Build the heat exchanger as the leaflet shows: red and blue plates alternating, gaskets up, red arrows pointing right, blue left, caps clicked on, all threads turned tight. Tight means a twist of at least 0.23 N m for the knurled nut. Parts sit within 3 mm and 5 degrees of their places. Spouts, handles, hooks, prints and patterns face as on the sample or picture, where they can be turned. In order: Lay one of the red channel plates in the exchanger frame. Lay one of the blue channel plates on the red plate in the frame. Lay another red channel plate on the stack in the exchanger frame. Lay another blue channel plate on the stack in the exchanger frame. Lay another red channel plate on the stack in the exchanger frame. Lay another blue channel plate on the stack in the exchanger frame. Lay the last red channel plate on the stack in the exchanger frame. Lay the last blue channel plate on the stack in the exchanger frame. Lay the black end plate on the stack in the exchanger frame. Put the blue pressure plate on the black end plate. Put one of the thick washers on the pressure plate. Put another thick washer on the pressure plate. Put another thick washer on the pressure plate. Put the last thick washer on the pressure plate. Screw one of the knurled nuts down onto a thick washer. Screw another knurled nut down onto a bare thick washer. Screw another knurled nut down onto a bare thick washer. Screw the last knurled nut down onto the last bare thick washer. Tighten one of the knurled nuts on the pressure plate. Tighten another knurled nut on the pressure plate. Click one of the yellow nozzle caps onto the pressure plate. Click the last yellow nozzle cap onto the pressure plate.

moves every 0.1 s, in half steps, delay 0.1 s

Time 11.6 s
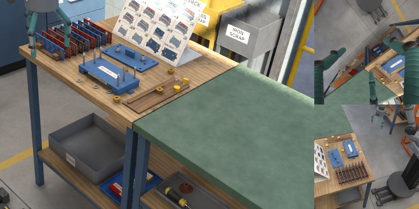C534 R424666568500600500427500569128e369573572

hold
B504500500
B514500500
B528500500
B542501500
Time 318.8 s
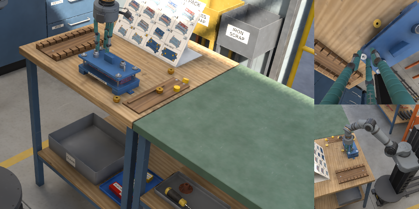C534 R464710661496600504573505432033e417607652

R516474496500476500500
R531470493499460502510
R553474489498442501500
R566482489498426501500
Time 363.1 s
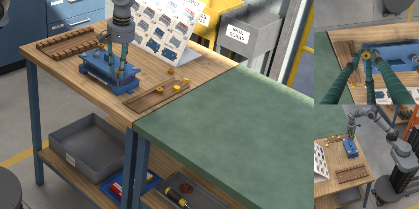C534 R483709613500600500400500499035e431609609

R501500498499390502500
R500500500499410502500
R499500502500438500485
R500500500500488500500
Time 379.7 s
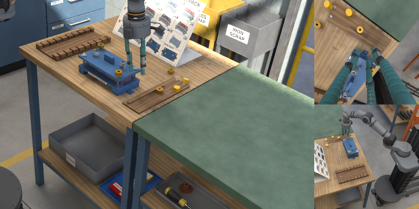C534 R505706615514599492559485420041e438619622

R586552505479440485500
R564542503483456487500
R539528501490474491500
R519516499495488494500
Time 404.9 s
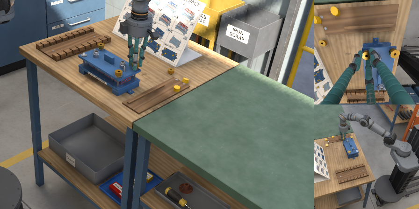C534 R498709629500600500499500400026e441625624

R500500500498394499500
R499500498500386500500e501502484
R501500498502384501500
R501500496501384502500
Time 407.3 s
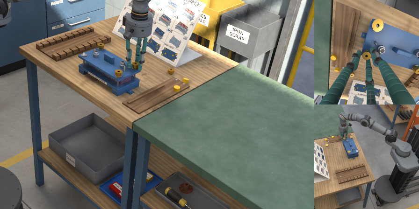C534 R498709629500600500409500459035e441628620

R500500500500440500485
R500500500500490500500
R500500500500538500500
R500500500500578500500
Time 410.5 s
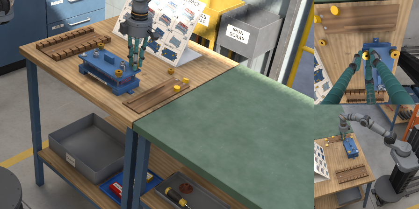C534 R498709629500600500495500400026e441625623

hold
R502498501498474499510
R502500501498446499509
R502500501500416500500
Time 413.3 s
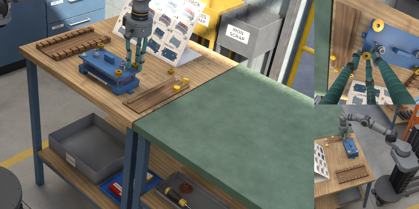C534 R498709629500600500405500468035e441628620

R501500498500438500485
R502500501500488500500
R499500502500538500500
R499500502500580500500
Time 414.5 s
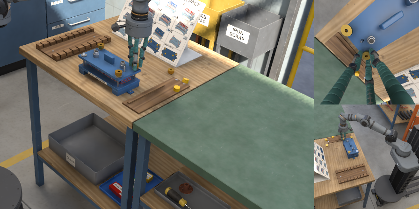C534 R498709629500600500425500566026e441628620

R500498500500616500500e498500499
R500498500499616498500
R500498500499618498500
R499498502498616499500
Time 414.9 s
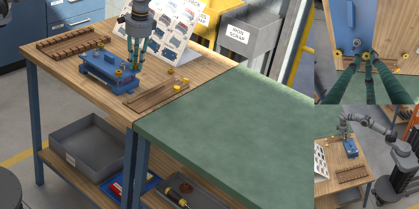C534 R499709629500600500503500600026e441627620

R499498502498616499500e499502502
R499498502499616498500
R499498502499616498500
R499500502498616499500
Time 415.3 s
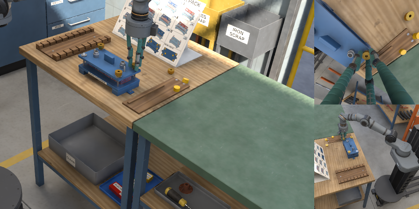C534 R499709629500600500579500561026e441627621

R499500502498618499500
R499498502498616499500
R499498502498616499500
R499498502498616499500e499498504
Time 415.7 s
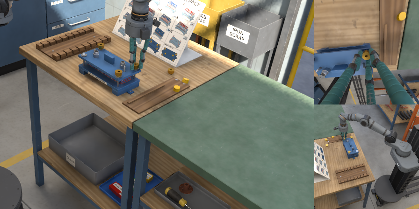C534 R498709629500600500598500478026e441626622

R499498502498616499500
R499498502498616499500
R499498502498612499500
R499498502498594499500
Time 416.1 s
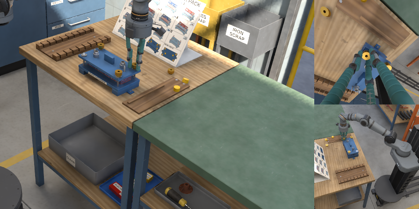C534 R498709629500600501546501411026e441626622

R501498502498568499500
R501498502498536499500
R501498502498512499500
hold
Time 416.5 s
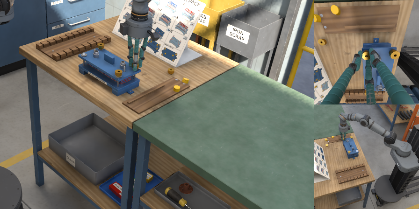C534 R498709629500600501497501400026e441625623

hold
R501498502498476499510
R501498502498448499509
R501498502498420499500
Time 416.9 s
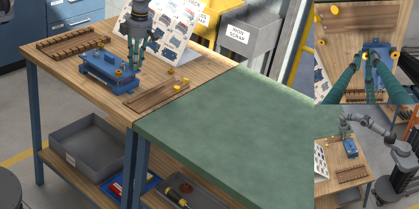C534 R498709629500600500501500400027e441625623

R505500497500398500500
R511500497501386498500e500508485
R511500499501388498500
R507498504501408498500
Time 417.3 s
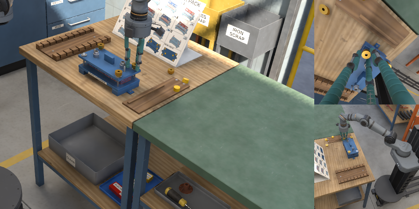C534 R498709629499600499564500423035e441626622

R503500505500436500485
R500500500500482500500
R501500496500526500500
R501500498500558500500
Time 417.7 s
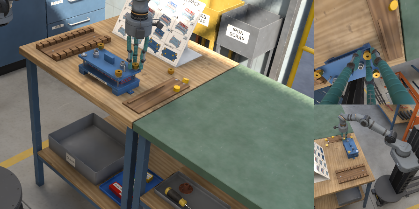C534 R498709629500600499591500459031e441626622

R500500500501576498500
R500500500501586498500
R500500500500584500500
R500500500500568500490
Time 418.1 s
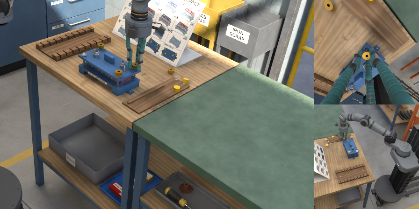C534 R498709629500600500559500419027e441625622

R500500500500550500500
R500500500500530500500
hold
hold
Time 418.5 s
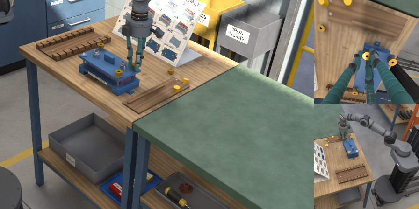C534 R499709629500600500526500403026e441625623

hold
hold
R498500501500502500510
R498500501500502500509
hold
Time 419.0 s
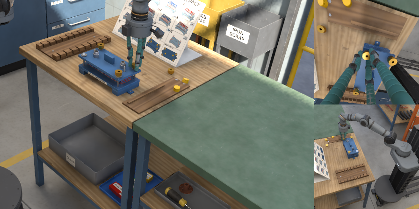C534 R499709629500600500525500403026e441625623

hold
hold
hold
R502490501
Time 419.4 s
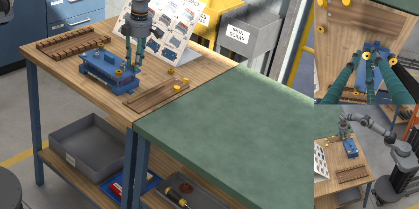C534 R498709629500600500524500403035e441625623

R502478501
R504464501499490496500
R507458506500478492500
R518464516500464487500
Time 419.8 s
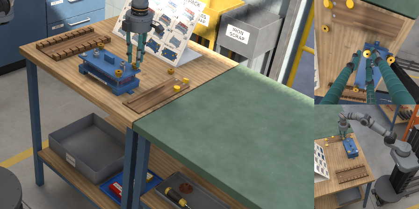C534 R499704629502600500529499404035e440623623

R533480529499450481509e487482500
R548506542497438476500
R558530549494430473500
R566542558490428470500
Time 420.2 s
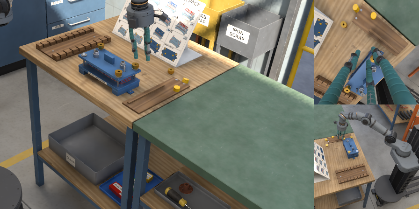C534 R505701635515599502559493419043e437619624

R568546560489428467500
R568546560485428466500
R569546556481430467500
R567546556479436466500
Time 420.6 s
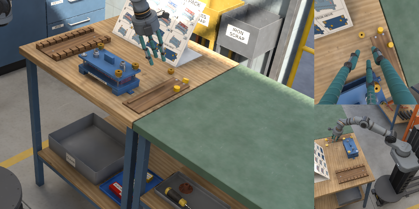C534 R519710648535594506588470463044e439625629

R560546551478442468500
R549538540481454473500
R538530526485466479500
R523520513491480487500
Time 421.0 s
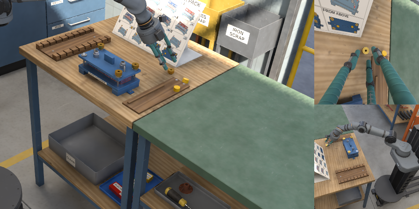C534 R533720659552585511584447511044e442637634

R511514503
R504506499499498498500
hold
hold
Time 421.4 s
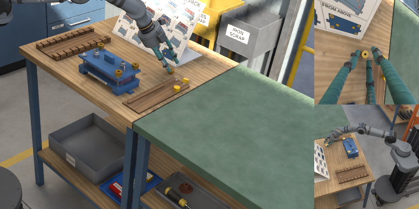C534 R535723660555583512581444518044e442641635

hold
hold
R502506499
R507514498
R513520500502500501500
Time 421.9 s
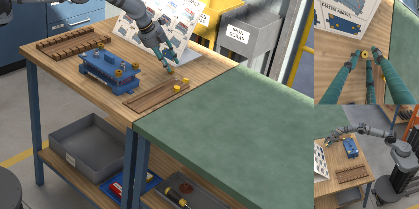C534 R535723660555583512581444518044e442642635

R515524500
R513520500
R508512502500500500479
hold
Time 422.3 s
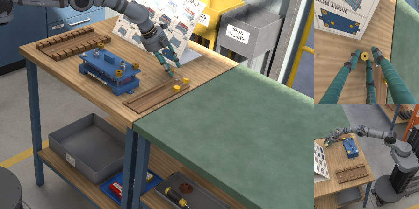C534 R538727660554583512581444518044e444649636

hold
hold
hold
hold
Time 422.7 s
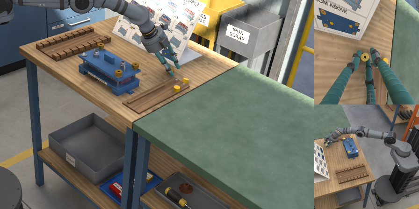C534 R538728660554583512581444518033e444651636

hold
hold
R502500501
hold
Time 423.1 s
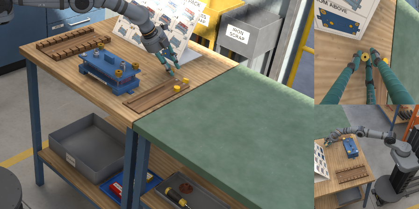C534 R538728660554583512581444518032e444651636

R500500500
hold
hold
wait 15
R494494498494494500500
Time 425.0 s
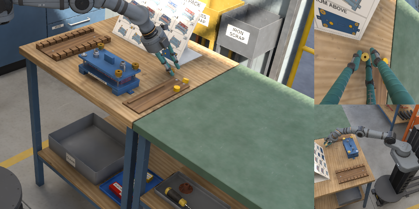C534 R539728660554583512581444518032e444651636

R487484496487486500500
R472474496476472503500
R458470494467458507500
R446468492457444510500
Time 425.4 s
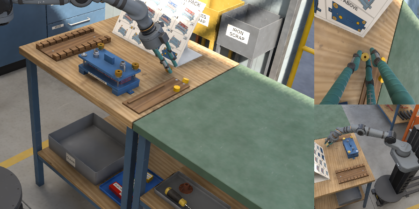C534 R534725659552585509577449538032e443645636

R436470491452436513500e482444503
R432474490452432515500e480450504
R430476489453430517500
R430478489454430520500
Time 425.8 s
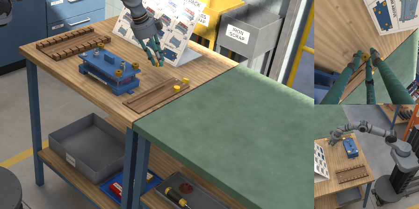C534 R521718657542591501550476583032e439632636

R430478491458430521500
R430478491460428523500
R430476489461426524500
R430476491465426527500
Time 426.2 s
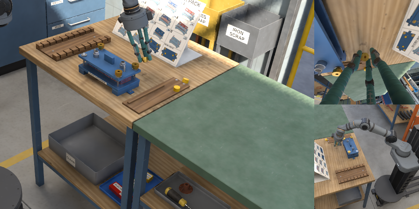C534 R506713654531595491499509600032e434622638

R430478491466426529500
R430478491468428530500
R430476491470426531500
R430476491473426534500
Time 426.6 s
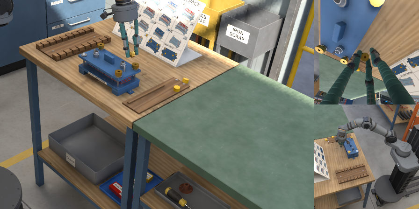C534 R490708652519596482443526578032e429614641

R430476489474426536500
R430476489478426539500
R430476491479426542500
R430476489481428542500
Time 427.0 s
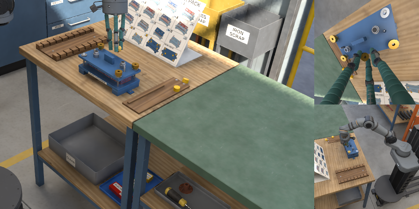C534 R475703650507596472406515530032e424608644

R430476491485428543500
R430476491488428547500
R430476491490430547500
R432478490491430550500
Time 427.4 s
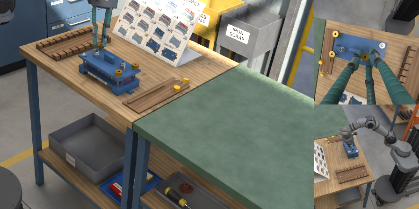C534 R460698647495592462404484475032e420604647

R436484491493430550500
R447502495495434551500e499512516
R459520496498440549500
R476536497501454540500
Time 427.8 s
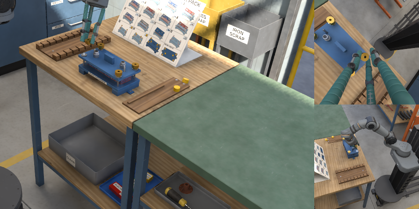C534 R447696645484586453441453435032e418603650

R488540498501466530500
R496530499501480517500
R498516499500492506500
hold
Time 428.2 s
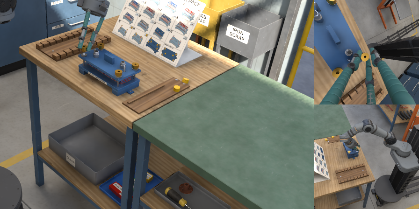C534 R445703645478583448466444424032e422610654

R499500502502498501500
hold
R500500500500500500500
hold
hold
